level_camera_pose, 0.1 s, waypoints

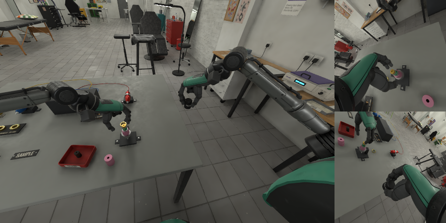R 100 296 392, 0 100 1, -81 0 58, 23, tips 15 27 124, 24 64 125, 6 65 125, -10 43 56, -22 42 51. L -179 376 332, 2 100 2, -71 2 -70, 47, tips 15 -16 124, 23 -78 126, 6 -78 125, -10 -41 63, -21 -40 57. Base. Head -20 34. Camera 1292, 3 67 75, 100 -5 0
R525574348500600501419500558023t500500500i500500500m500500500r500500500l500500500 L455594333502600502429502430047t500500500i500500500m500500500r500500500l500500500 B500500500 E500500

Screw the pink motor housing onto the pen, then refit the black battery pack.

R525574348501600501418500557007t500513497i499494498m500492497 L453594323502600501466502406048r500500501l500500501 E499499
